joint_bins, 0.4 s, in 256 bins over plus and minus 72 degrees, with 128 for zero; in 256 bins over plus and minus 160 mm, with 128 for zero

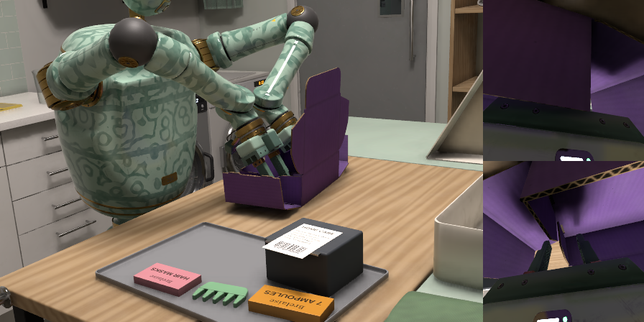R joints 123 13 -126 109 -132 65 -97, 541 -44 47, 51 5 -86, -10 100 0, 50. L joints 124 30 -137 129 -162 79 -78, 507 176 29, 65 8 -76, -13 99 0, 2. Torso joints 265. Base. Camera 1247 -1114 459, -58 77 -26, 80 59 -6

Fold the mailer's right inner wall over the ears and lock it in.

141 156 136 139 156 119 99 115 128 128 128 128 128 128 128 0 128 128 128 128
